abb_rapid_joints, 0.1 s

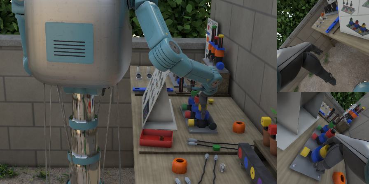R joints -53 18 43 100 81 -45 -60, 96 -511 73, 0 0 -100, 100 2 0, 57, tips 15 10 125, 21 83 126, 4 82 126. L joints 6 4 -65 101 -28 -84 65, 282 -35 94, 0 0 -100, -100 0 0, 96, tips 15 12 123, 21 -106 124, 4 -106 125. Torso joints 520. Base. Camera -1495 -416 670, 94 11 -31, 13 -99 2
T_ROB_R: MoveAbsJ [-52.9,17.8,43.4,99.6,81.3,-44.5,-60.0], vmax, fine, tool0;
T_ROB_R: g_MoveTo 56.8;
T_ROB_R: Set_thumb [15.2,10.4,124.6];
T_ROB_R: Set_index [21.0,82.6,125.6];
T_ROB_R: Set_middle [3.8,81.9,125.5];
T_ROB_L: MoveAbsJ [5.5,3.8,-65.3,101.5,-27.9,-84.1,65.0], vmax, fine, tool0;
T_ROB_L: g_MoveTo 96.0;
T_ROB_L: Set_thumb [15.1,11.9,123.1];
T_ROB_L: Set_index [21.2,-105.6,124.3];
T_ROB_L: Set_middle [4.1,-106.2,125.3];
Set_torso [519.6];
Set_base [0.0,0.0,0.0];

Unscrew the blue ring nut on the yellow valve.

T_ROB_R: MoveAbsJ [-51.8,14.7,44.3,101.7,76.0,-43.2,-53.2], vmax, fine, tool0;
T_ROB_R: g_MoveTo 52.2;
T_ROB_R: Set_thumb [15.2,14.3,124.6];
T_ROB_R: Set_index [21.0,83.7,125.6];
T_ROB_R: Set_middle [3.8,79.3,125.5];
T_ROB_L: MoveAbsJ [5.5,3.6,-65.3,101.4,-28.0,-84.2,65.0], vmax, fine, tool0;
